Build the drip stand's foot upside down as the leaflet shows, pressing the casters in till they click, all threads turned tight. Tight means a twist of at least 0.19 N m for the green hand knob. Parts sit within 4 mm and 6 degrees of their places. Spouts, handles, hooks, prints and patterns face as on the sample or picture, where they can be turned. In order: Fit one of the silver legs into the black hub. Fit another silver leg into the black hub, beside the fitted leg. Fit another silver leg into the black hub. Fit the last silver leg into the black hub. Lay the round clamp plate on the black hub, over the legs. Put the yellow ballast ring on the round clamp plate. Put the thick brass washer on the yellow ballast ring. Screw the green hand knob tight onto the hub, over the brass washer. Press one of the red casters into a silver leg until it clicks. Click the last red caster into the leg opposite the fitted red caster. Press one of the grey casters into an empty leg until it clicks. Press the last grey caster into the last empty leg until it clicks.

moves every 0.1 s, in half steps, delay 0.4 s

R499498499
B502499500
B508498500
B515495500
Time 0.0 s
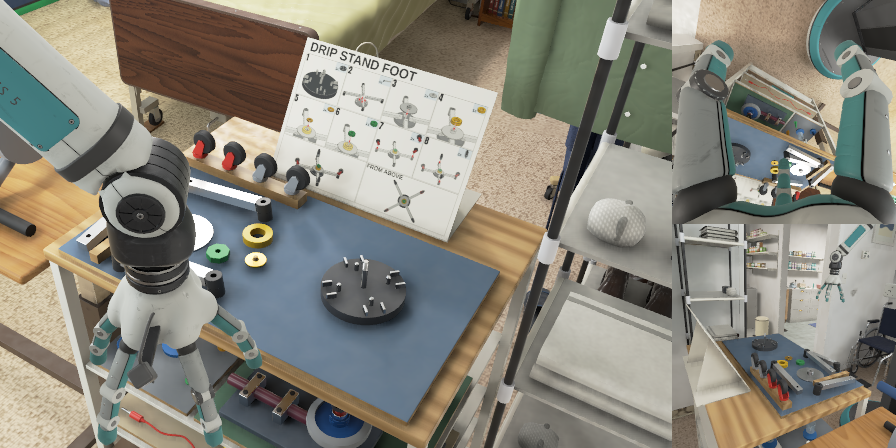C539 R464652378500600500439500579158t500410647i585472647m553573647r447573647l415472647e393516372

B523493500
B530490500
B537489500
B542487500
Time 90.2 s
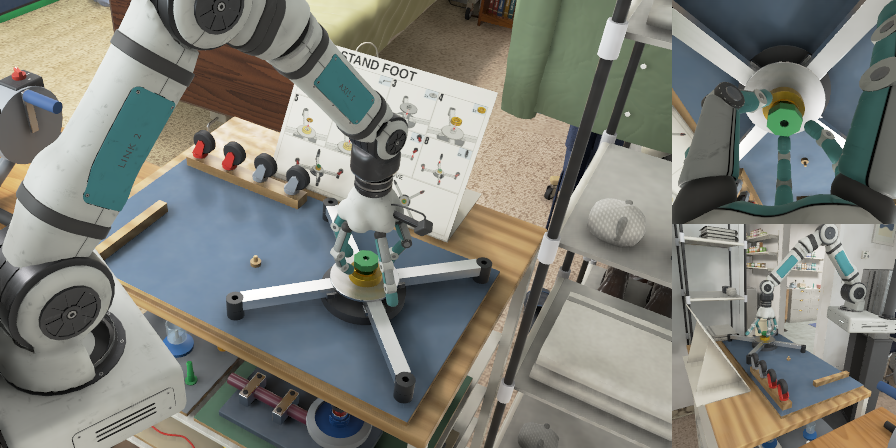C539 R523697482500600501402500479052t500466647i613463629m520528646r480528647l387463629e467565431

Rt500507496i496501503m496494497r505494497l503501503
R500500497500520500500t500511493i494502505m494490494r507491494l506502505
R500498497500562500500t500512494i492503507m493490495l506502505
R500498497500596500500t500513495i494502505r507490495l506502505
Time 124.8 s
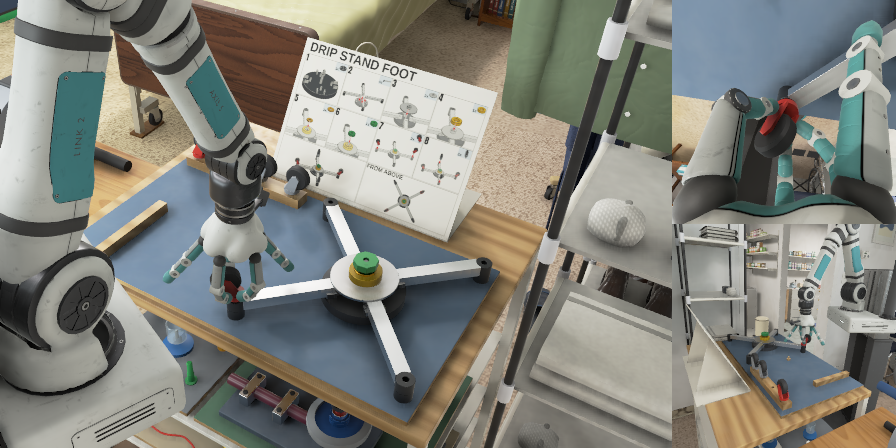C539 R468700466494600498527500404033t500476645i600468640m512521644r488521645l401468641e441551418

R480476573500456500500t500498501m503502501r498501501l489496490
R474492598500440500500i507498494m502501501l490497491
R471498612501432499500t500499500l494498495
R467500618503428500500i503499497l497499497
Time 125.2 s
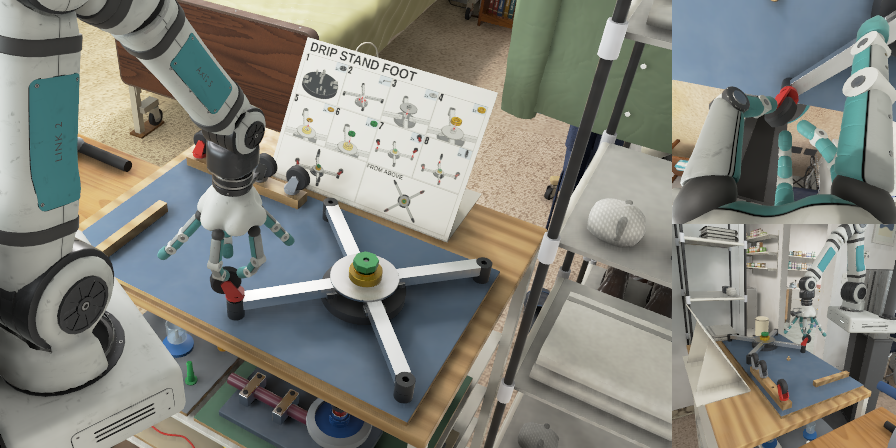C539 R467686469495600498533500406039t500472646i604466637m515522645r485523646l398467638e436549411

R467498618503428500500
R466498616503428500500
R466498616506426500500i502499498
R467498618506426500500
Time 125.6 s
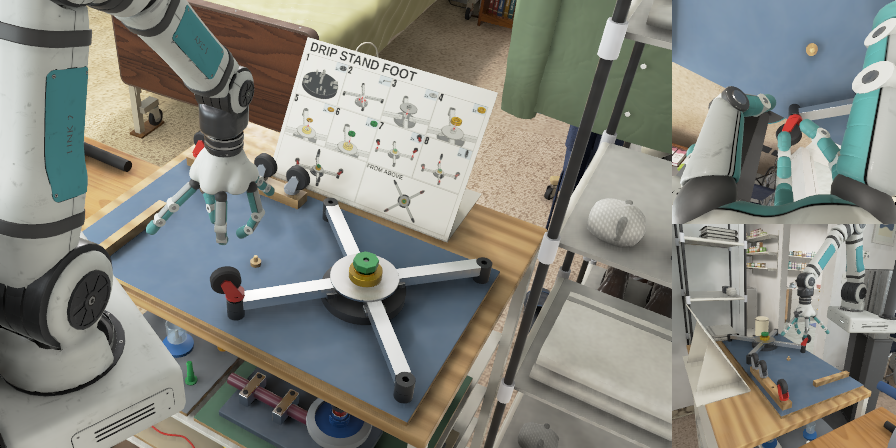C539 R461684491497600496571499430042t500471647i612464630m517524647r483524647l388464630e438553425

R467498618503428500500
R467498618503428500500i501500499
R467498618504428502500
R466498616504428502500
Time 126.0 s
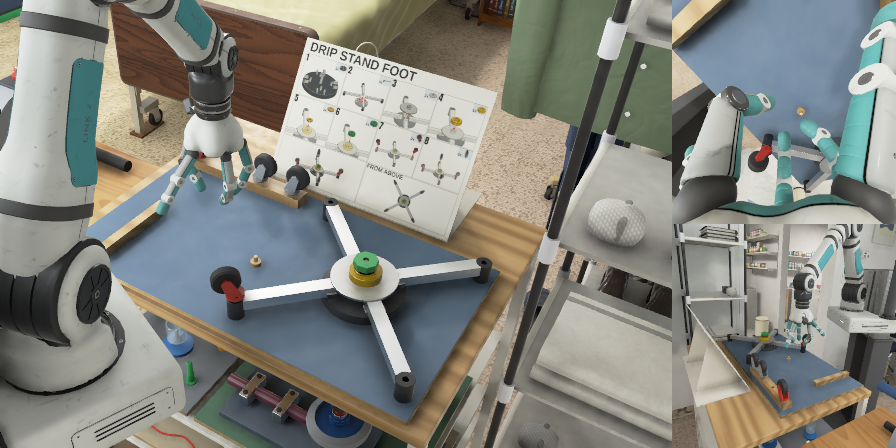C539 R454684516499600496597500477043t500471647i611464631m517524647r483524647l387463629e437561441

R468500615504428502500
R468504615504428502500i502499498
R469510611504432502500
R472522599504438502500
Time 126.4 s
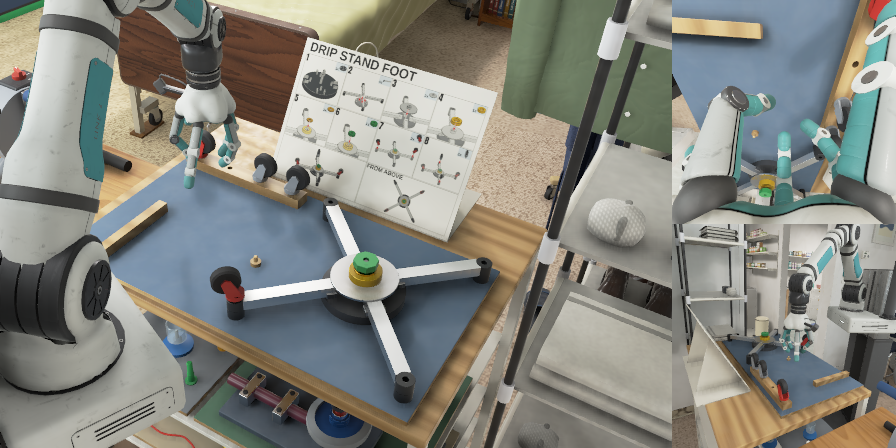C539 R447684542501600497595500530043t500471647i612464630m517524647r483524647l387463629e435573457

R476532585504446502500i501500499
R484528556501464501500
R491518528501482501500
R497504508503494500500
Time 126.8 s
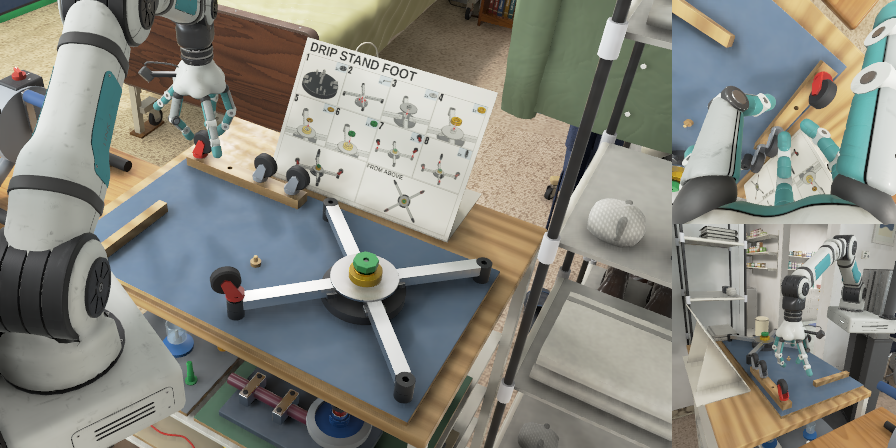C539 R440687569500600499564501577043t500471647i613463629m517524647r483524647l387463629e433593473

R500498500
hold
hold
R501504499
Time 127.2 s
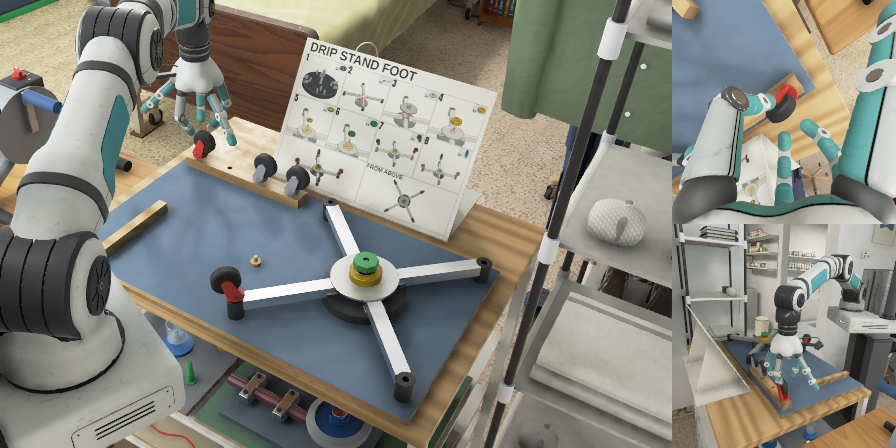C539 R437692578499600499549501587043t500471647i613464629m517524647r483524647l387463629e432605479

R503512500501500499500
R501528499
R500542497
R499550496
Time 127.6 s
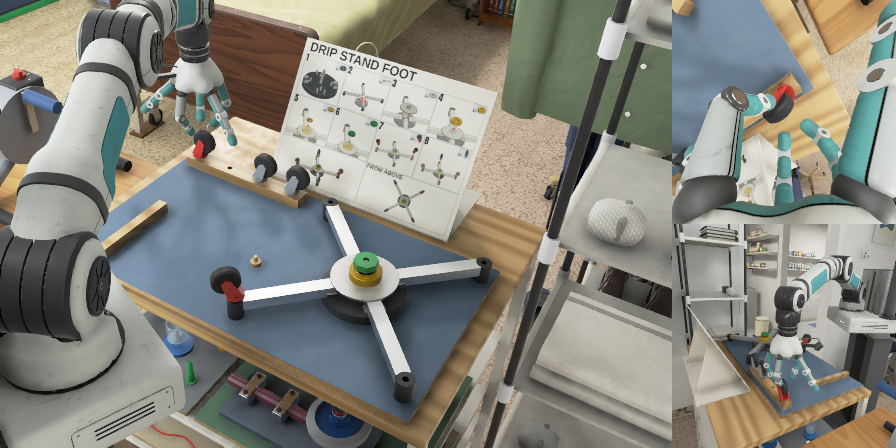C539 R438693578500600500549500587043t500471647i613463629m517524647r483524647l387463629e432606479

R500546497t500502500m499498500r501498500
R500534497t500505500m497495500r503495500
R500518497t500508500m495493500r505493500
Rt500510500m493491500r506491500
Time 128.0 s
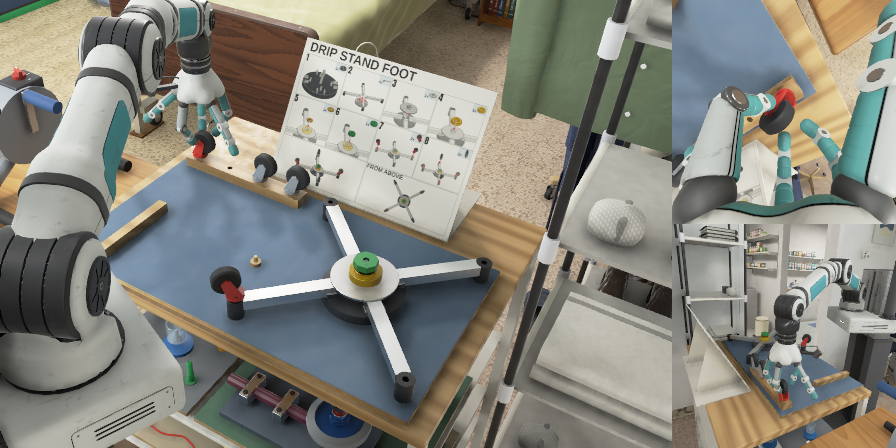C539 R438701578500600500549500587043t500471647i613463629m517524647r483524647l387463629e432609480

Rt500505499i499500500m498498499r502498499
R500498497t500514491i496501503m493490492r507490492l503501503
R500498497t500527480i494502505m486480483r514480483l505502505
R500490497t500534472i494502505m482474477r518474477l506502505
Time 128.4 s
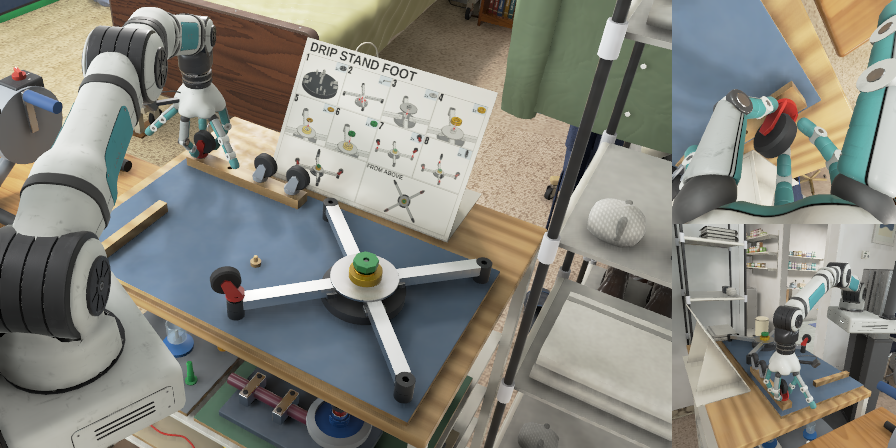C539 R438707578500600500549500587029t500477647i613463629m514518647r487518647l387463629e432612481

R500476497t500533474i494502505m483476480r516475480l506502505
R503450497t500533475i494502505m484474480r515474480l506502505
R507428493i494502504l506502505
R526412481501496501500i494502504r515473480l506502504
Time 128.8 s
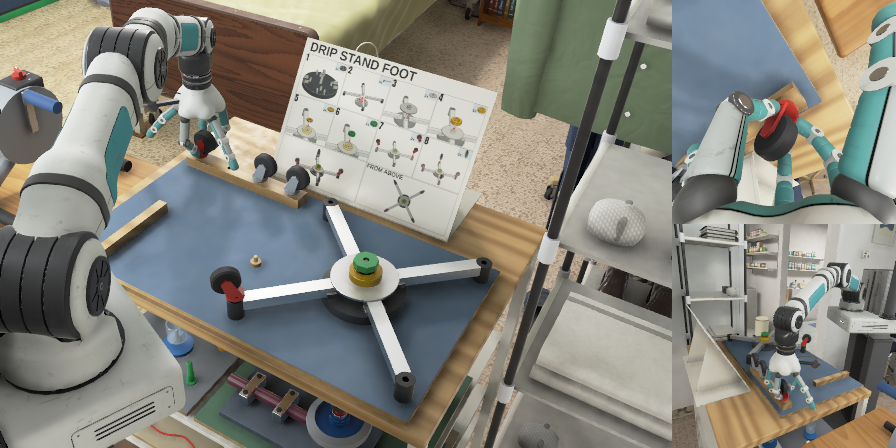C539 R438706578500600500549500587024t500480645i607465634m511517645r490517644l392465634e432612481

R551408466500492500500i494502504l506502504
R580418450500486500500i493502504l506502504
R601438439500484500500i493502504m485473479r514473479l507502504
R611464432500482500500i493502504
